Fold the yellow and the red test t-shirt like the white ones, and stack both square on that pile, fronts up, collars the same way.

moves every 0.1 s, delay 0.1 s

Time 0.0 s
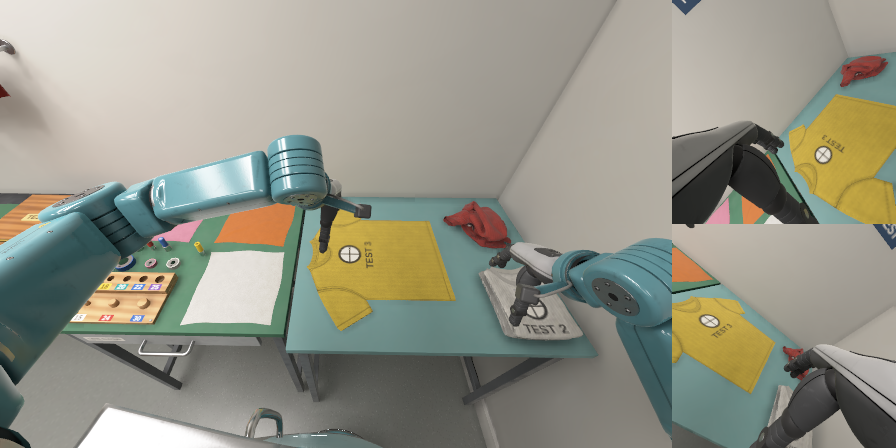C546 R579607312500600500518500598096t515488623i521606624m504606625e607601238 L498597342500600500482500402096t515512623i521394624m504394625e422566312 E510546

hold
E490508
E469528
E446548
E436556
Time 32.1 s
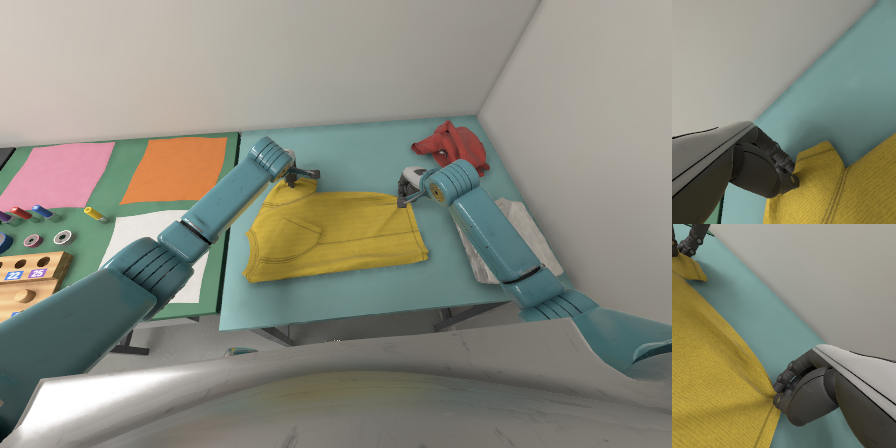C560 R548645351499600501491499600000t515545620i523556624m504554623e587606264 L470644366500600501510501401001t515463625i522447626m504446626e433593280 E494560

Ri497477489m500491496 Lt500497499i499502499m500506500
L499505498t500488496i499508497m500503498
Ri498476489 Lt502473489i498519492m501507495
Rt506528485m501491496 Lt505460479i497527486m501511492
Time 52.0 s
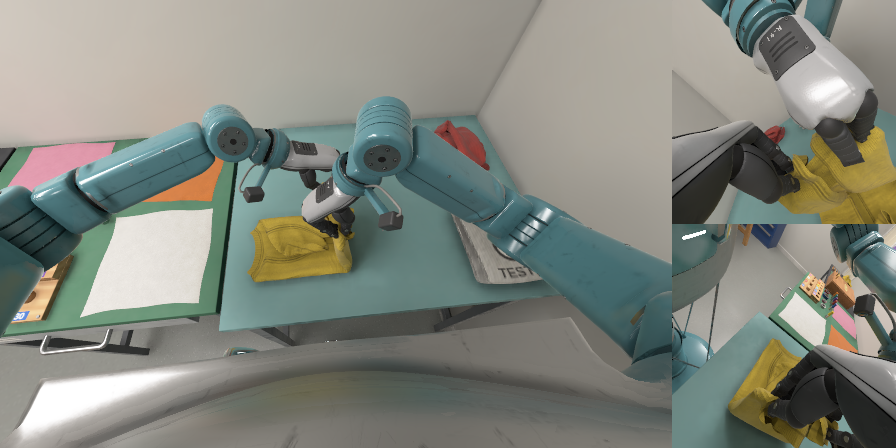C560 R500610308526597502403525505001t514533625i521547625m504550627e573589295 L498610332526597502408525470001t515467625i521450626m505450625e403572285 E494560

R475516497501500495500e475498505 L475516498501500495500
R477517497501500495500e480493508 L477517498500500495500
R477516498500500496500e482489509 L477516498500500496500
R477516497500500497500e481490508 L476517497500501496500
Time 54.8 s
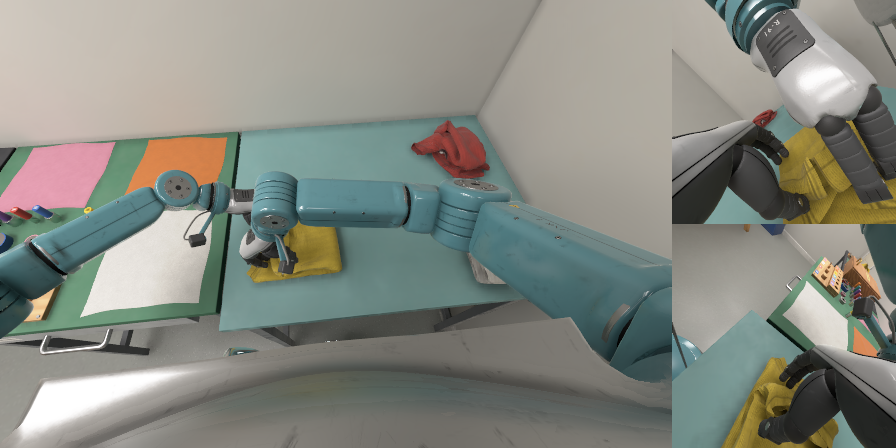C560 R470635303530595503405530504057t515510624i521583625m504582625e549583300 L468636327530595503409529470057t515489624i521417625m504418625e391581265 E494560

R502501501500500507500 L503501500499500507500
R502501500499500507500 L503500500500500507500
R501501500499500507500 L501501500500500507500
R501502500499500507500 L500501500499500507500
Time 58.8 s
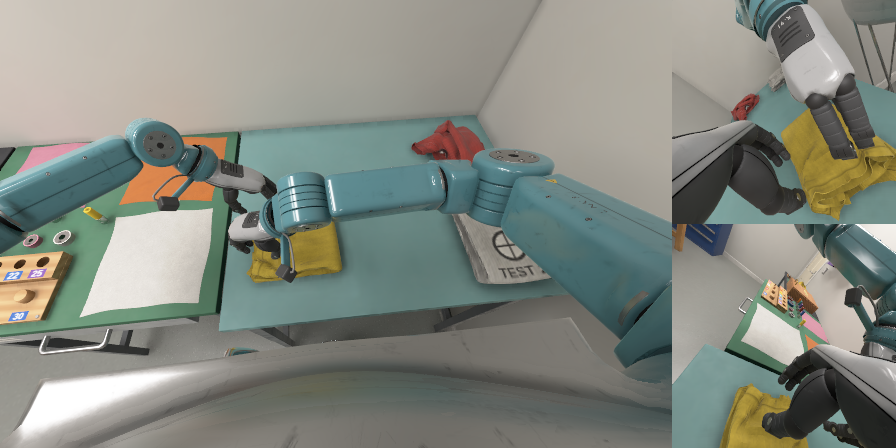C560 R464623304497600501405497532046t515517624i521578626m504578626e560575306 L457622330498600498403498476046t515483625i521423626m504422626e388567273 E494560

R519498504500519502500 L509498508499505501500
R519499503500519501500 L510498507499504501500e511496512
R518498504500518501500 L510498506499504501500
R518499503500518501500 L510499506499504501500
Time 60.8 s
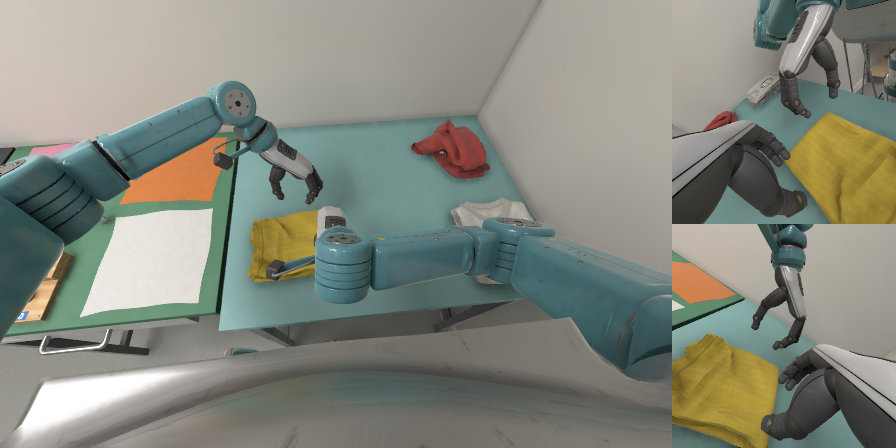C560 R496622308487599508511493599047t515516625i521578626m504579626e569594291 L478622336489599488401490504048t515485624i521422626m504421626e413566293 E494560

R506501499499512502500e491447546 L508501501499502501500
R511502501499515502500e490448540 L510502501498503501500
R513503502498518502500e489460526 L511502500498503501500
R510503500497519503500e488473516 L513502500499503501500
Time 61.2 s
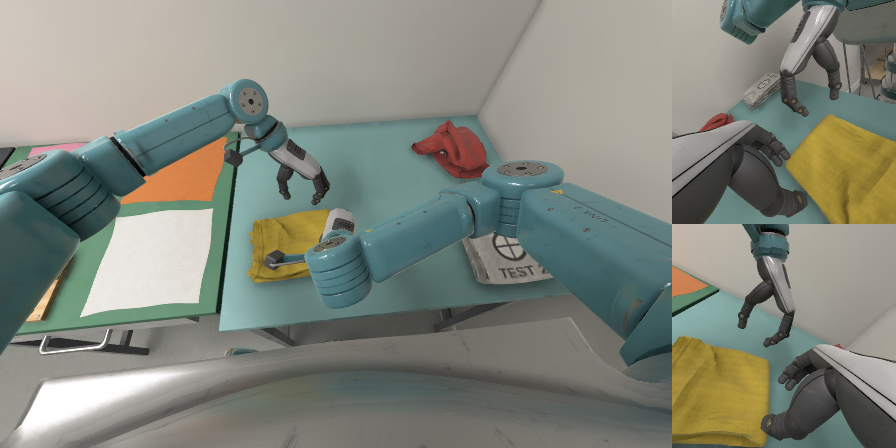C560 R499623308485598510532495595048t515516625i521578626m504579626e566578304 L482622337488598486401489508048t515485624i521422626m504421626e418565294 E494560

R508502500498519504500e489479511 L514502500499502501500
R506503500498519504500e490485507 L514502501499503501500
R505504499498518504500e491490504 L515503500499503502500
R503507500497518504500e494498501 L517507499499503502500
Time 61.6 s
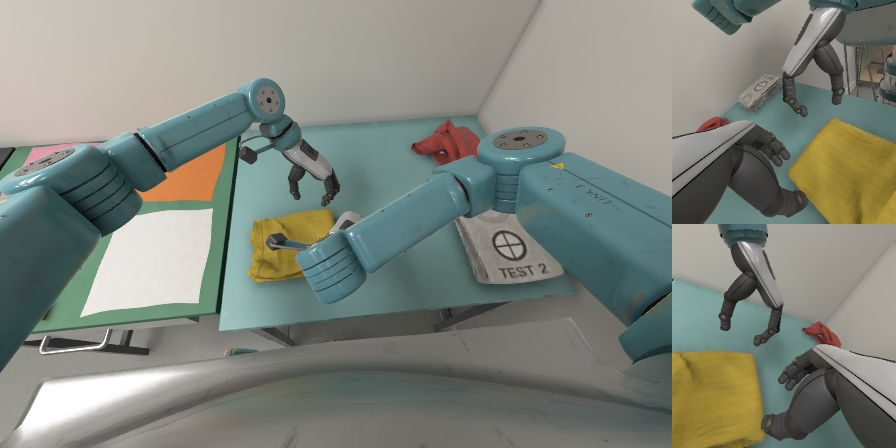C560 R502624308483598512556500583048t515516625i521578626m504579626e562569309 L488623337485598485402487512048t515485624i521422626m504421626e425565296 E494560

R502511500497518504500e496506497 L518512498499503502500
R501517501497516504500e499512494 L518518497499503502500
R501521502497514504500e501514493 L518522496
R501520502497510503500 L515521495500501501500
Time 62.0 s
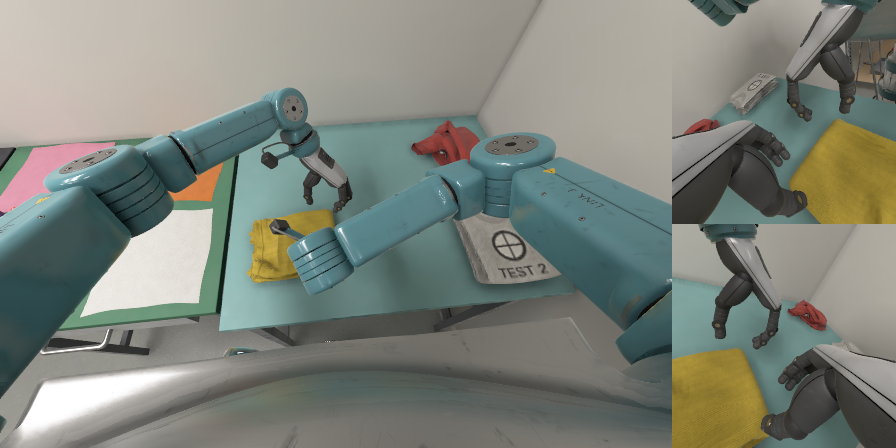C560 R503630308480597512574507567048t515516625i521578626m504579626e560571308 L495629336482597484403485517048t515485624i521422626m504421626e435566298 E494560

R500515501498507502500 L510516496500501501500
R500508500499504501500 L505509498
L502503500
hold
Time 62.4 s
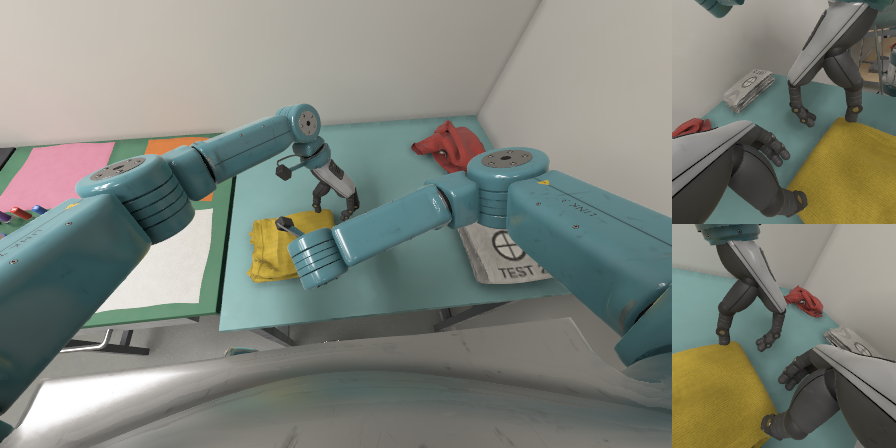C560 R503635308478597512580511559048t515516625i521578626m504579626e560575306 L498635335481597484403483517048t515485624i521422626m504421626e441569297 E494560

hold
R499502501 L500502500
R499505501 L500505500
R499508500500500501500 L501508499
R499510500 L501510499
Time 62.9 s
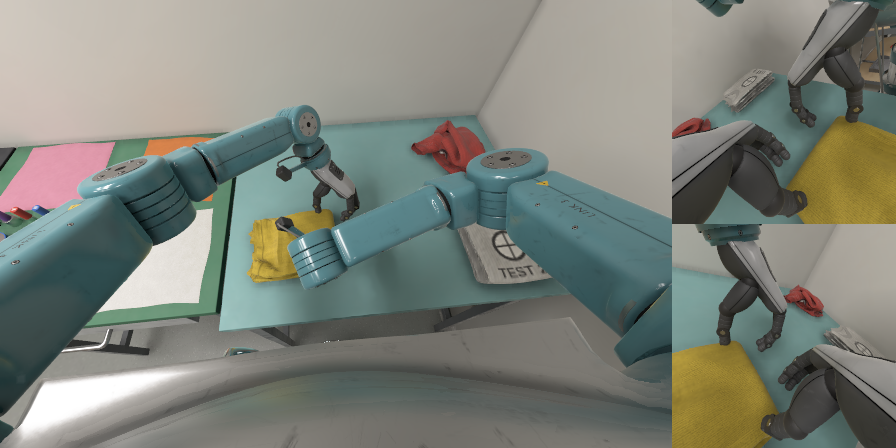C560 R503636308478597512580511559048t515516625i521578626m504579626e560576306 L498636335481597484403484517048t515485624i521422626m504421626e441570297 E494560

R499511501 L500511499
R498511501 L499510499
R498509501 L499508499
R499506500 L500507500
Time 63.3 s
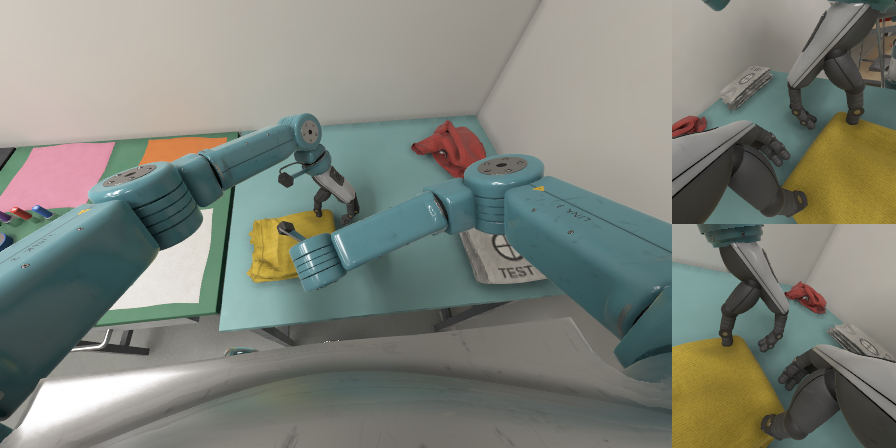C560 R502640309478597512580511559048t515516625i521578626m504579626e560578305 L499640334481597484403484517048t515485624i521422626m504421626e443571296 E494560

R500503500
hold
hold
R499501500
R499502500 L500502500
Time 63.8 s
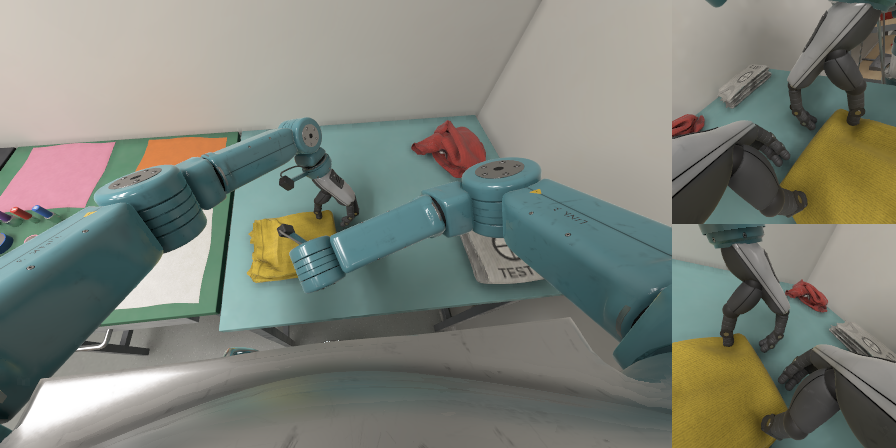C560 R502642309478597512580511559048t515516625i521578626m504579626e560578304 L499642334481597484403484517048t515485624i521422626m504421626e444572295 E494560

R499503500 L500503499
R500503500 L499504499
R500503500 L499504500
R500503500t501499500 L499504500
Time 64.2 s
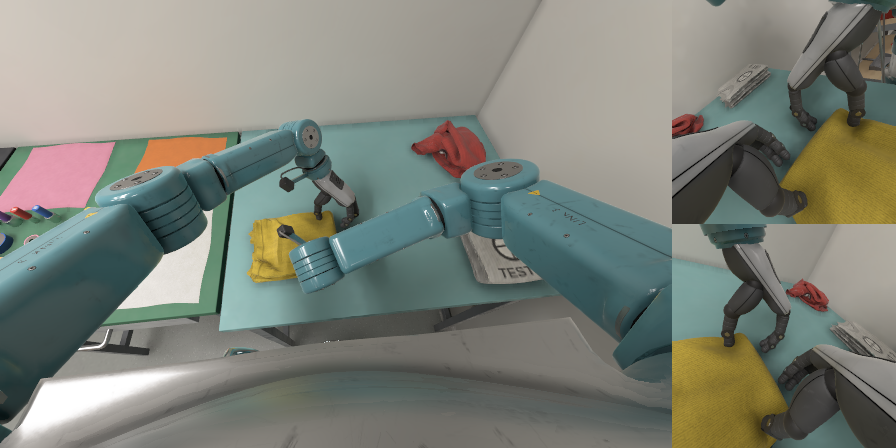C560 R502643309478597512580511559048t515516625i521578626m504579626e560579304 L499643334481597484403484517048t515485624i521422626m504421626e444573295 E494560

hold
R499503500 Lm500499500
Rm499500500 L499503500
R499502500
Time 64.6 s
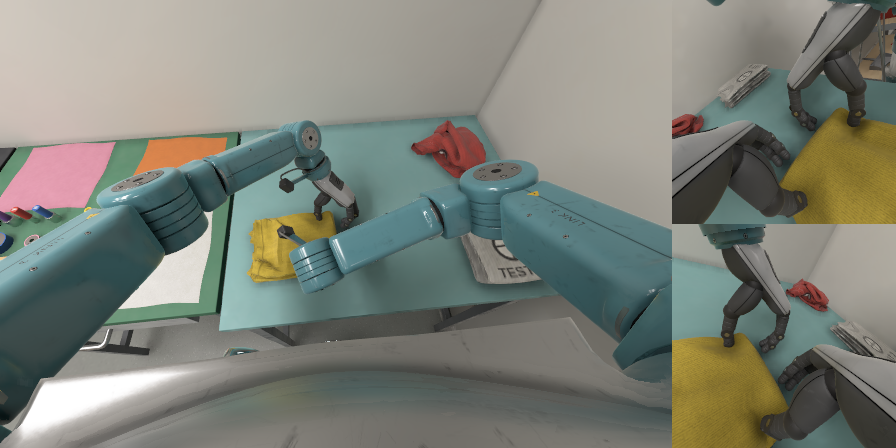C560 R502643309478597512580511559048t515515625i521578626m504578625e559579304 L499643334481597484403484518047t515485624i521422626m504422625e444573295 E494560

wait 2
Rt500499499 Lm499498501
hold
Lm499497501
Lt501500500
Rt500503500i500496499m500497500 L498503500t500496500i500504500m500501501
R499502499t500505501i500494500m500495500 L497503500t500495500i500506500m500504501
R497502499 L496503500t500495500i500506500
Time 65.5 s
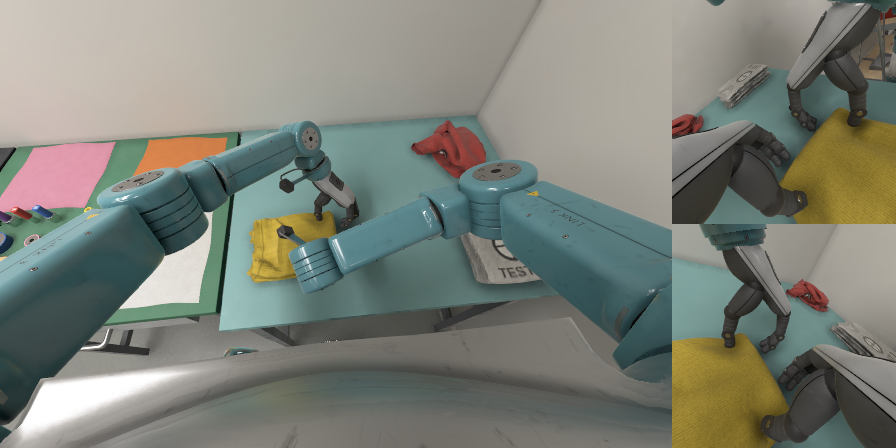C560 R502643309478597512580511559046t515516624i521576625m504577625e559579304 L499643334482597484403484518045t515484624i521424626m504423625e444573295 E494560

R497502498t500504500i500495500m500495500 L495503501t500495500i500506500m500504501
R497502498t500504500i500494500m500496501 L495502500t500496500i500506500m500504501
R497502498t500504500i500494500m500496501 L495502500t500496500i500507500m500504501
R496502499t500504500i500494500m500496500 L495503500t500496500i500507500m500505500
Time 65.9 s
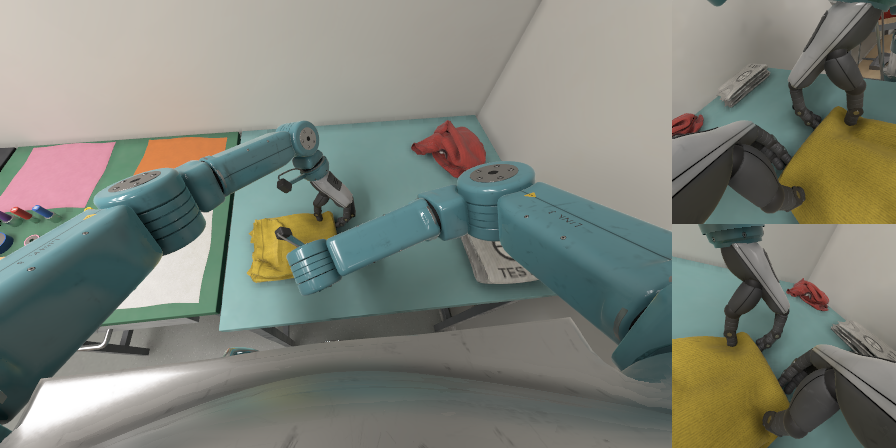C560 R501643309478597512580511559035t515520624i521569626m504571625e558579304 L497643334481597484403484517033t515479624i521432626m504429625e443573295 E494560

R496502498t500504500i500494500m500495500 Lt500495500i500507500m500505500
R497502498t500504500i500494500m500495500 L495503501t500495500i500507499m500505500
R497502499t500504500i500493499m500496500 L495503501t500495500i500507499m500504500
R497502499t500504500i500493499m500496500 L495503500t500495500i500507500m500504501
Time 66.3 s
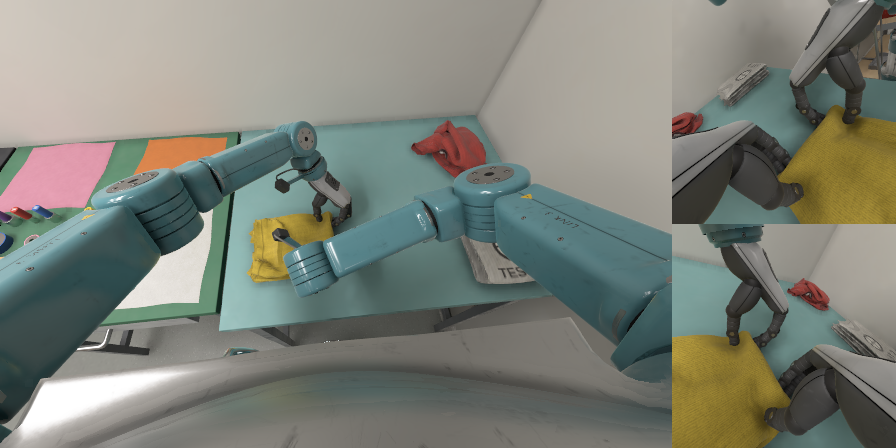C560 R499644308478597512580511559024t515525624i521563626m504565625e557580303 L496644334481597484403484517021t515474625i521440626m504436625e442573295 E494560

R497502498t500504500i500494499m500496500 L495502500t500495500m500504500
R497502498t500504500i500495500m500496500 L496503500t500494500i500506500m500505500
Rt500504500i500495500m500496500 L497503500t500494500i500508499m500505500
Rt499504500i500495500m500496500 Lt499494499i500508498m500505500
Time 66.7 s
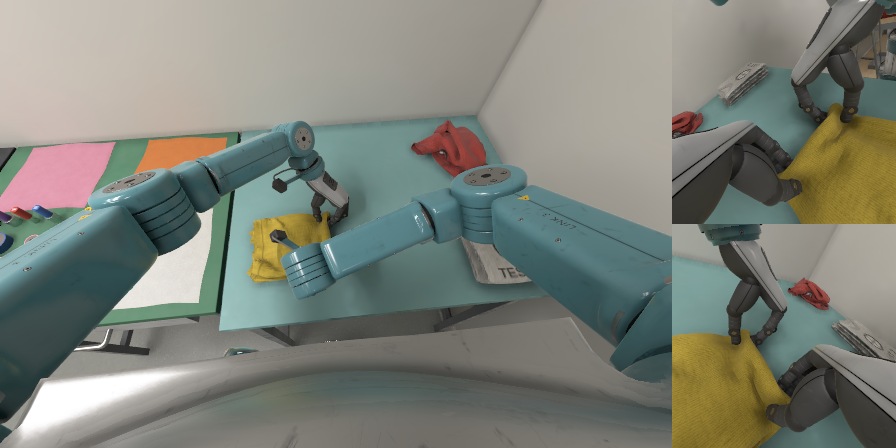C560 R498644307477597512580511559014t516530624i521557626m504560625e556580303 L495644334481597484403484517012t516470625i521445627m504441625e441573295 E494560

Rt499504500i500493499m500496500 L498503500t499498499i500508498m500505500
Rt499505500i500493499m500496500 Li499504499m500505500
Rt499506500i500492499m500496501 Lm500505500
Rt499501499i500497499m500496500 Lm500506499
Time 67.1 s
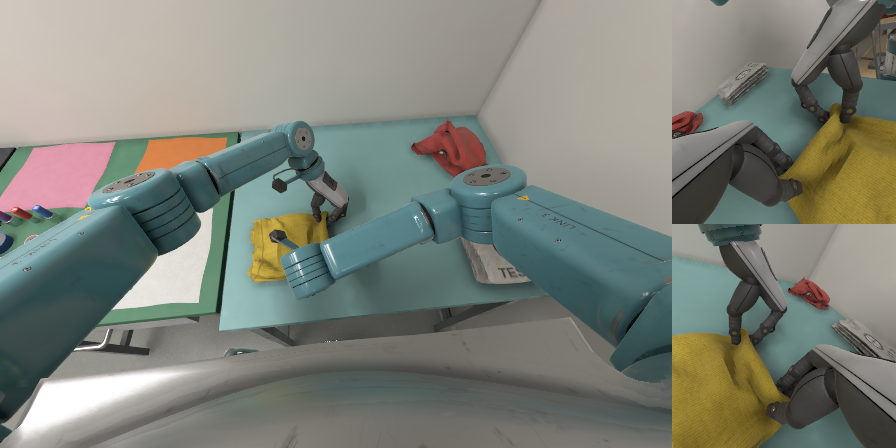C560 R498644307477597512580512559009t516531625i521554627m504555625e556580303 L495644334481597484403484517009t516471625i522448626m504446626e441573295 E494560

Rm500495500 Lm500506499
Rm500494500 Li500504499
Rm500495500 Lt501481495i499514495m500505497
Rt500511497i499492497m500498498 Lt503466487i497523489m501510494
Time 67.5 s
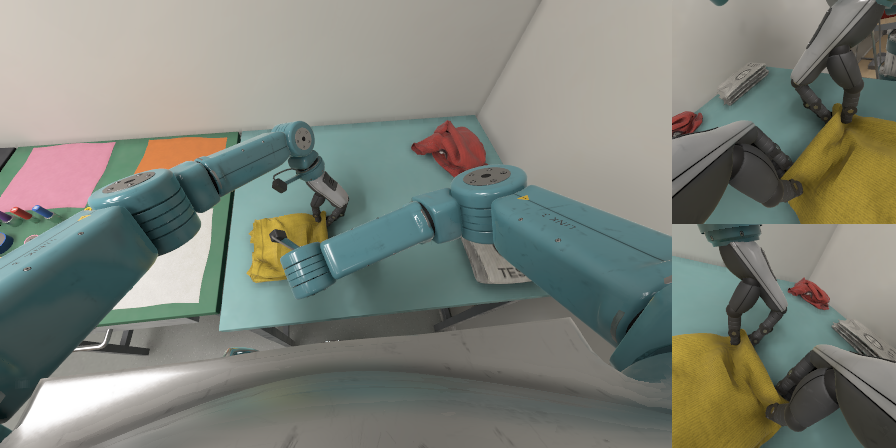C560 R498644307477597512580511559007t516529625i521551626m504550626e556580303 L495644334481597484403484517008t516472625i521448626m504449626e441573295 E494560

Rt502526491i498483492m501494495 Lt504458480i496528485m501513492
Rt504539483i497475487m501490493 Lt504459480i495527485m501514492
Rt504541481i497474485m501488493
Li496528484
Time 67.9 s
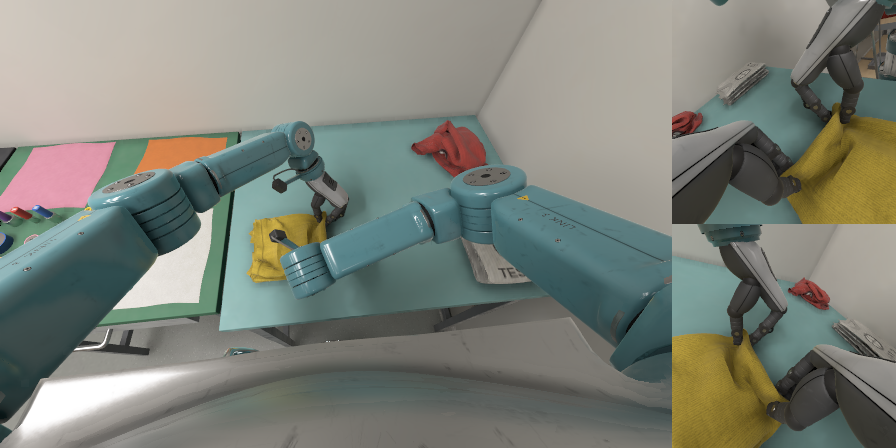C560 R498644307477597512580512559003t516532624i522550625m504549624e556580303 L495644334481597484403484517003t516468624i522451625m505449625e441573295 E494560

Ri496472484 Lt504460480m501515492
Rt504540480m501487493
Ri496471484
R500498500500500499500 L498498501t505459480
R498493500500498498500m501486492 L497494501500500499500
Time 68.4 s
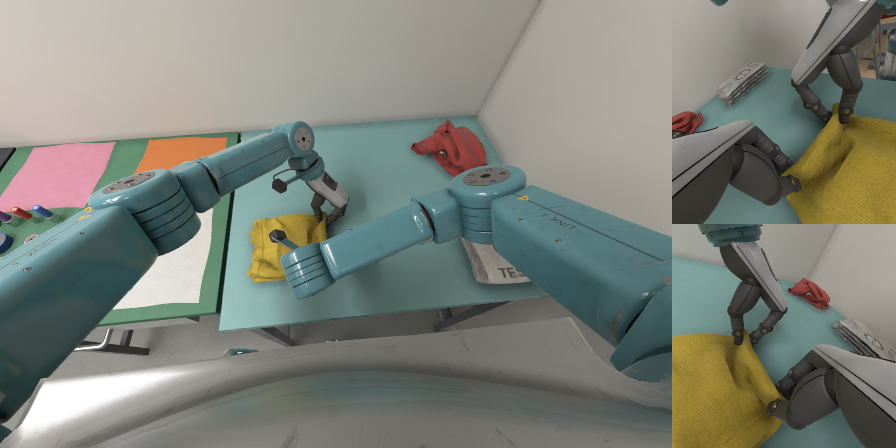C560 R498644307477597512580512559002t516533624i521550626m505550625e556580303 L495644334481597484403484517002t516468624i521451625m503450626e441573295 E494560

R497487500501497496500 L497487501501499498500
R496481500501496495500 L497481501501498497500m502515491
R496477500501495494500 L497476501501497497500
R496474500501494494500t504541480e487477511 L498474501500496496500
